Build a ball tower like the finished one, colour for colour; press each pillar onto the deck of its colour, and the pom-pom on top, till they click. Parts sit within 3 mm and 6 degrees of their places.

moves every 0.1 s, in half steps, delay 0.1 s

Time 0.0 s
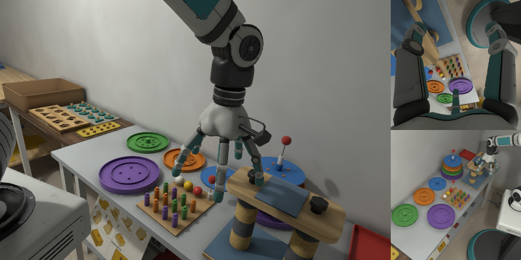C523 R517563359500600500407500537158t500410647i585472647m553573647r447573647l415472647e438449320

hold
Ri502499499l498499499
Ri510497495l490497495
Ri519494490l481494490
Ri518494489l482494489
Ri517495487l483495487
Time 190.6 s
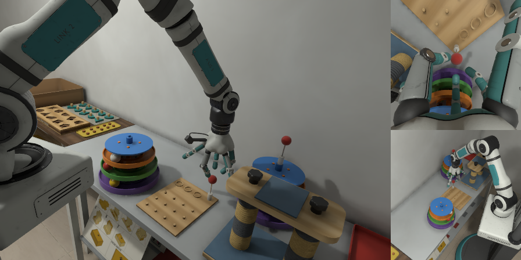C523 R525606422500600500572500570044t500470647i613463629m518524646r482524646l387463629e464472382

hold
hold
hold
R496498500
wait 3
R498522500
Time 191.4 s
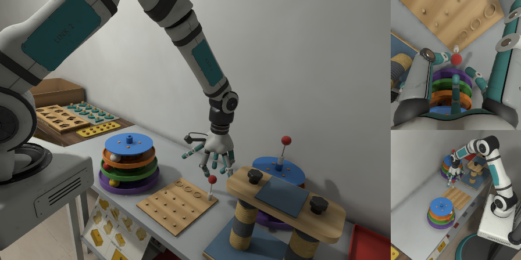C523 R525606422500600500572500570044t500470647i613463629m518524646r482524646l387463629e464472382

R498548500
R498566500
R498570500
R498568498
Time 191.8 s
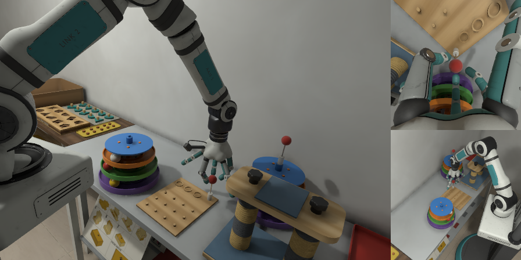C523 R525617422500600500572500570044t500470647i613463629m518524646r482524646l387463629e469479386

R498562498
R498548498
R498534498t500502500m499499500r500499500
R498518498t500506500m497496500r502496500
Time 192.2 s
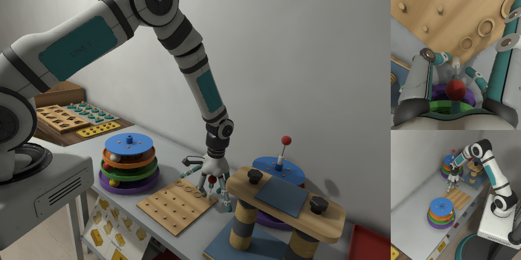C523 R524630422500600500572500570044t500470647i613463629m518524646r482524646l387463629e474486388

R498510498t500509500m495493500r505494500
Rt500510500m494492500r506492500
Rt500510500m493491500r507491500
Rt500506500m497496500r506491500
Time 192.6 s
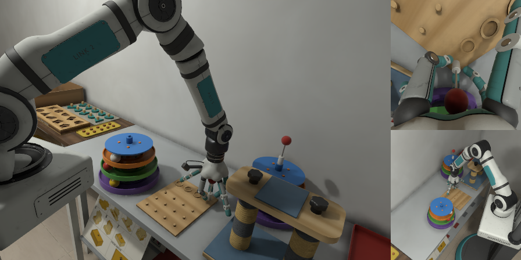C523 R524632422500600500572500570026t500481647i613463629m513517647r487518647l387463629e474487389

R498498500t500505500m497495500r503496500
Rt500501499m499499499r501499499
Rt500509495i499501501m495494496r504494496l503501502
Rt500514491i495502504m492490493r508490493l506502505
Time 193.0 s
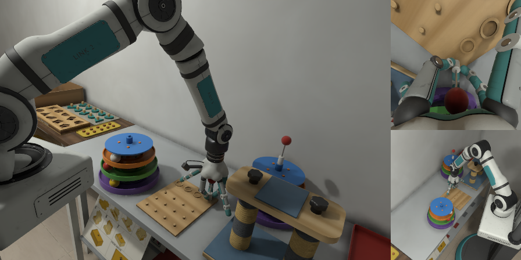C523 R524632422500600500572500570016t500485647i613463629m510513647r490513647l388463629e474487389

Rt500516490i494502505m491488492r509488492l506502505
Rt500517490i494502505m491487491r509487491l506502505
Rt500517489i494502505r509486490l506502505
Ri494502505l506502504
